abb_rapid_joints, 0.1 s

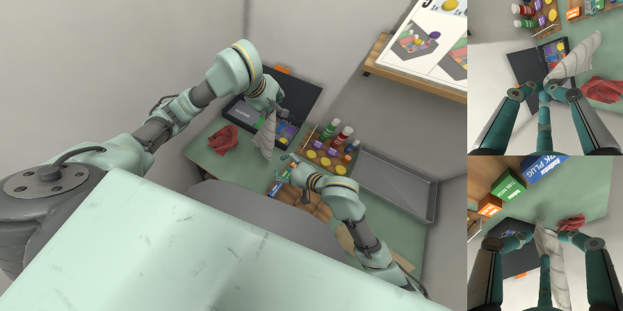R joints 12 30 -38 128 54 -80 -20, 419 -53 949, 48 55 -68, -24 83 51, 48, tips 0 -32 147, 28 16 146, -28 16 147. L joints 55 22 -43 130 96 -140 120, 506 62 1154, 57 -29 -77, -81 -5 -58, 0, tips 0 5 147, 6 -7 148, -3 -4 147. Torso joints 508. Base. Head 22 60. Camera 87 24 1525, 46 19 -87, 38 -93 0
T_ROB_R: MoveAbsJ [11.8,29.9,-37.8,128.2,53.7,-79.8,-19.9], vmax, fine, tool0;
T_ROB_R: g_MoveTo 48.0;
T_ROB_R: Set_thumb [0.0,-32.3,146.5];
T_ROB_R: Set_index [27.7,15.8,146.4];
T_ROB_R: Set_middle [-27.6,15.8,146.6];
T_ROB_L: MoveAbsJ [54.6,22.0,-42.6,129.6,96.4,-139.5,120.4], vmax, fine, tool0;
T_ROB_L: g_MoveTo 0.0;
T_ROB_L: Set_thumb [0.0,5.4,147.5];
T_ROB_L: Set_index [6.5,-6.6,147.7];
T_ROB_L: Set_middle [-3.3,-3.9,146.8];
Set_torso [507.6];
Set_base [0.0,0.0,0.0];
Set_head [22.0,60.0];

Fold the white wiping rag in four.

T_ROB_R: MoveAbsJ [14.2,32.7,-36.7,124.2,61.8,-72.8,-25.6], vmax, fine, tool0;
T_ROB_R: g_MoveTo 49.4;
T_ROB_R: Set_thumb [0.0,-32.6,146.5];
T_ROB_R: Set_index [28.4,16.3,146.7];
T_ROB_R: Set_middle [-28.5,16.1,146.8];
T_ROB_L: MoveAbsJ [53.9,21.6,-41.6,129.6,97.1,-140.4,108.2], vmax, fine, tool0;
T_ROB_L: g_MoveTo 29.7;
T_ROB_L: Set_thumb [0.0,-19.1,131.8];
T_ROB_L: Set_index [-20.6,11.9,124.3];
T_ROB_L: Set_middle [22.1,12.9,124.3];
Set_base [0.1,0.1,0.0];
